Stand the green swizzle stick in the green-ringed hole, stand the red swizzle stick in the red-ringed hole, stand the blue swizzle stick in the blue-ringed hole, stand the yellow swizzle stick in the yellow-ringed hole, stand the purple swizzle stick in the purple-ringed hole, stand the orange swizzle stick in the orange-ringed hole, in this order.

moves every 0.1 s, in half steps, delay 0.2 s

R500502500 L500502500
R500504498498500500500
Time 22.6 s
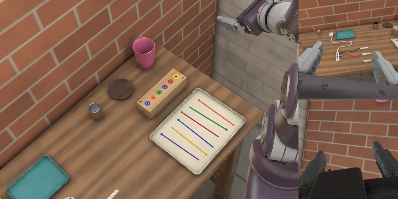C557 R547678432459549577425529441094e563592353 L489702271435529570576527559094e505621226

R496516492494498500500
R492536480484496500500
R489558466472494499500
R491576452462494497500
R493592436452492493500e501508528
R504602420444494487500e499514528
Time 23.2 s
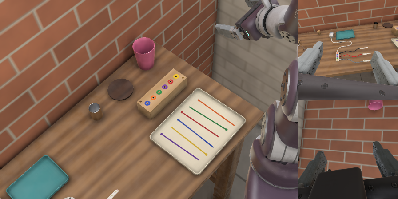C557 R545685428457558570426522436094e564592356 L489702271435529570576527559094e505621226

R518608408440496479500e499516536
R536606403443496471500e499520542
R554600405447496461500e499524548
R572592413453498453500
R583578436467498447500
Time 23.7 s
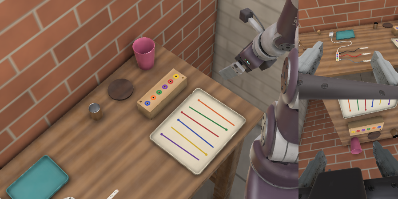C557 R550714405469591527431498428094e564598367 L489702271435529570576527559094e504621226

R587566462481496446500
R578554492497494450500e487542532
R560546519513490458500e485544538
R529540549529488473500
R493536564538486491500
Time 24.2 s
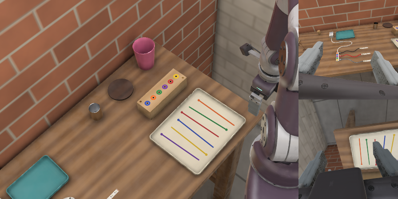C557 R570732394511599509435514425094e562609380 L489702271435529570576527559094e505621226

R457534563540484507500
R425528557540484523500
R401522544533486539500
R385518526527486551500
R378512508519488558500
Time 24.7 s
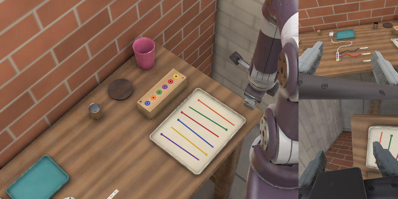C557 R562740410506591541443537426094e558622373 L489702271435529570576527559094e505621226

R382504490509490560500
R394496480501490556500
R410492474497492550500
R429490473495494542500
R448492477495494532500
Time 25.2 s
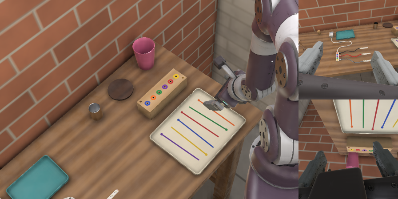C557 R535742410465580549437518425094e556628376 L489702271435529570576527559094e505621226

R470494485498496520500
R488498494500498510500
hold
hold
R504520504500500500460
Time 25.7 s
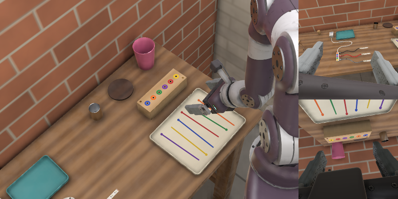C557 R523740405446571545437500422094e555631379 L489702271435529570576527559094e505621226

R508540508500500500460
R510558510500502500460
R512568512500502500486
R514574514
R514572514
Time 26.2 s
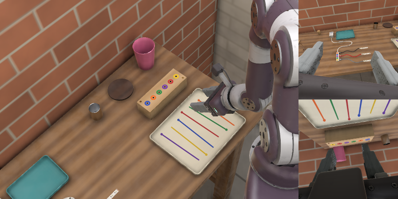C557 R525749407445571545437500423040e557642384 L489702271435529570576527559094e505621226

R512558510
R508538506500502500500
R504518502
R502506500
hold
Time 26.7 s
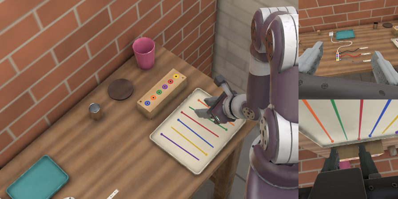C557 R527763411445570545437499423040e559654387 L489702271435529570576527559094e505621226

hold
R500518500500500500474
R500532502
R502536502
R502532500
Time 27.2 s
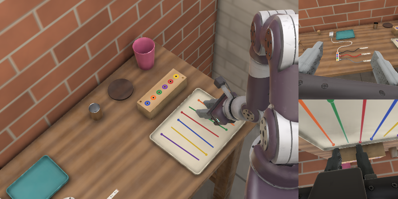C557 R527765411445570545436499423017e559656387 L489702271435529570576527559094e505621226

R502526498
R500516498
R500508500
R500506500
hold
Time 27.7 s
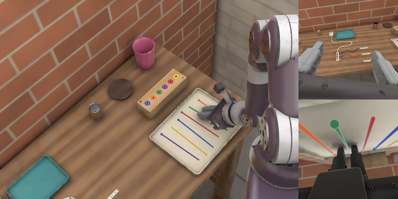C557 R527772411445570545436499423014e559663388 L489702271435529570576527559094e505621226

hold
R500504498498500498486
hold
hold
R500504498
hold
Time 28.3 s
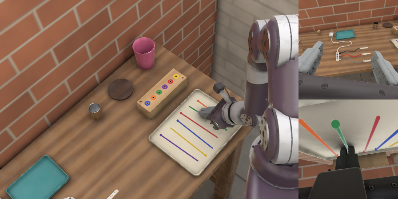C557 R527772411446571545436500423002e559663388 L489702271435529570576527559094e505621226

hold
R498480498504494496500
R492454500512486490500
R484442502526468481500
R478444500537452469500
R474452497543444463500
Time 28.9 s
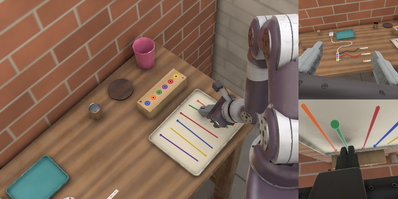C557 R527767411446571545440505420002e558658387 L489702271435529570576527559094e505621226

R472462497545442463500
R472468499545442463500
R474472501543442463500
R474476501543444463500e478474486
R474480501543444463500e478478486
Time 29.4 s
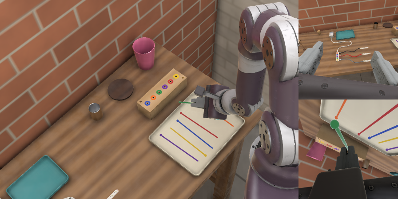C557 R520755411447571546491549413002e551646382 L489702271435529570576527559094e505621226

R476482506543444463500e478480490 Le500498500
R476486506543442463500e480484498 Le504498500
R476488508543442463500
R476490508543444461500
R476490510543444461500
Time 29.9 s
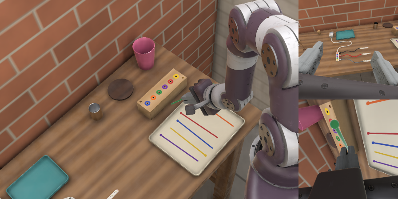C557 R513749412447571547550570449002e546641379 L489702271435529570576527559094e505621226

R476490514543444461500e482490494 Le504498500
R476492516541444461500e484492498
R474494519543444461500e484494496
R474496523543444461500
R471496525541444461500
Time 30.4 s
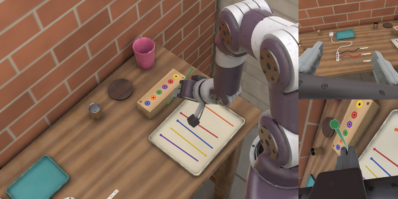C557 R506746416449571548585549518002e540638376 L489702271435529570576527559094e505621226

R465500529541444461500
R463504535539448463500
R465506533527464475500
R471506525514480486500
R486504514
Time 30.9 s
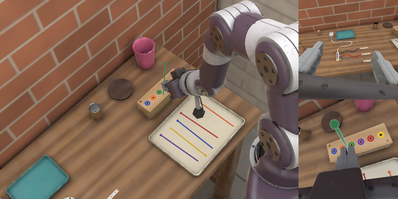C557 R497746424449571549573505569002e536641376 L489702271435529570576527559094e506621226

hold
R500500500
hold
hold
hold
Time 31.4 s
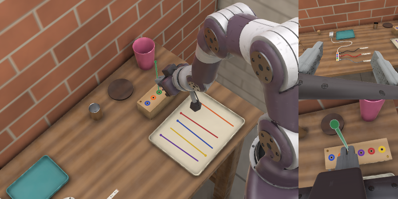C557 R494746426449571548569500572002e535642377 L489702271435529570576527559094e505621226

R502502500502500500500
R502504498
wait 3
R502504500
R500508500498500500500
R500510500
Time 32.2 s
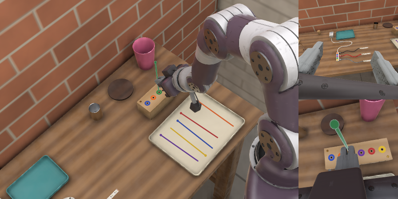C557 R494747426449571549569499572002e534643376 L489702271435529570576527559094e505621226

R500512500
R500512500
R502510500
R502508500
R500508500
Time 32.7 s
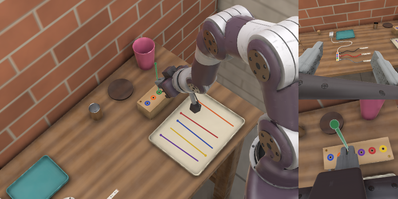C557 R494749427449572548569500572002e534645377 L489702271435529570576527559094e505621226

R500510498
R500512498
R502514498
R500512500
R500512500
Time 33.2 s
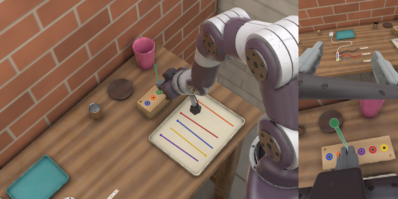C557 R494752427450572548569500572002e534646378 L489702271435529570576527559094e505621226

R502512498
R502512498
R502514498
R500514500
R500512500
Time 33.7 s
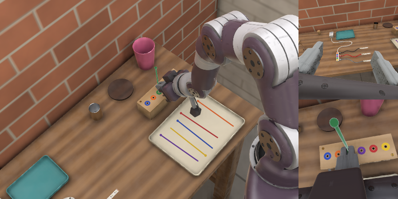C557 R494754427449571548569500572002e534649378 L489702271435529570576527559094e505621226

R502512498
R502512498
R502512498
R500512498
R500512498
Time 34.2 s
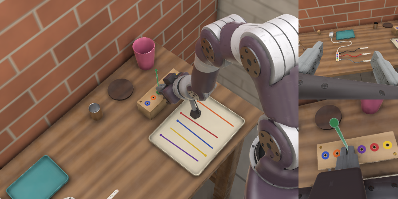C557 R494758427449571548569500572002e533653379 L489702271435529570576527559094e505621226

R500510500
hold
R502504498
hold
hold
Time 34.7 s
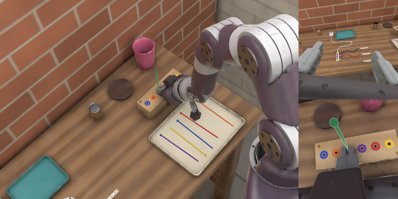C557 R494760427449571549569500572002e533654379 L489702271435529570576527559094e505621226

R500502500500500500500
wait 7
R500502500500500500514
R500502500500500500512
hold
hold
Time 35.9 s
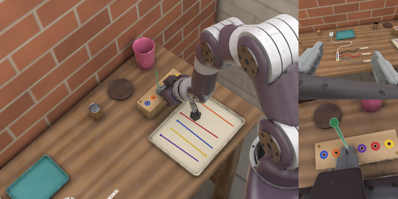C557 R494760427449571549569500572011e533654379 L489702271435529570576527559094e505621226

hold
hold
R518494482
R537488465498502496500
R547484455492504486500
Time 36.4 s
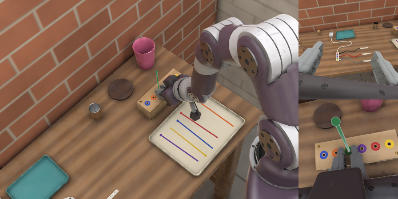C557 R495759426449571549569500572014e534653379 L489702271435529570576527559094e505621226

R547484457488504478500
R531490473490504482500e494458500 Le504498500
hold
hold
hold
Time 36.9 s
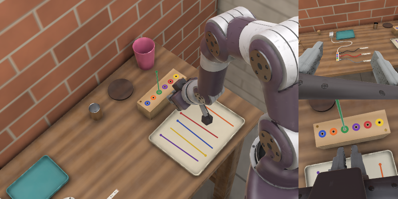C557 R504755418460579545571496571014e535644376 L489702270435529570576527559094e506621226

R502502496498500498526
R516498486492500488500
R531492475486502478500
R537490471481502472500
R535492471477500472500
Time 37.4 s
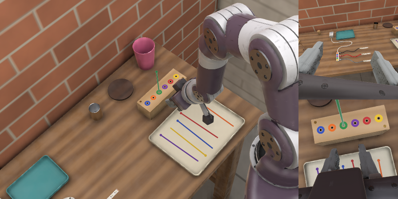C557 R506755416465583542571494571040e534642377 L489702271435529570576527559094e506621226

R533494473475498471500
R533496475473498473500
R531498475470498477500
R530500477468498477500
R528504479468498479500
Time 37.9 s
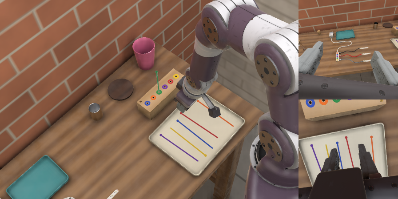C557 R516753408488597520568493573040e532632378 L489702271435529570576527559094e506621226

R526506479466498481500
R526508479466498483500
R524508480466500483500
R522510482468500481500
R520514484470500477500
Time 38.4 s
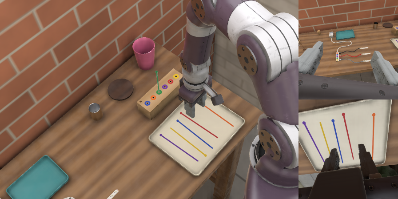C557 R522754403503600494566503575040e529631388 L489702271435529570576527559094e506621226

R518518486475500473500
R516520486477498472500
R514524490481496470500
R512528492487494468500
R506530494492494476500
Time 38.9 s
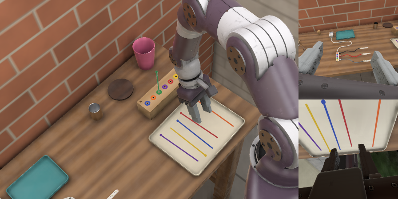C557 R527758399528591468567505574040e524644393 L489702271435529570576527559094e506621226

R504528496496496486500
R502520496498498494500
L502502498
hold
hold
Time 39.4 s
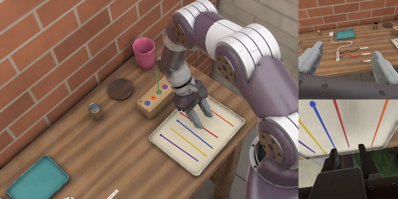C557 R528763399540585465565500576040e519653393 L489702271435529570576527559094e506621226

R500516498500500500474
R498532498
R498538498
R500534498
R502524498
R500516500
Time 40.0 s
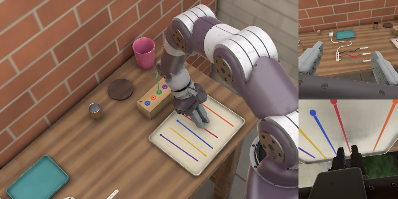C557 R527768399540585465565500576014e519659393 L489702271435529570576527559094e506621226

R500510500
hold
hold
hold
R502502498500500500486
hold
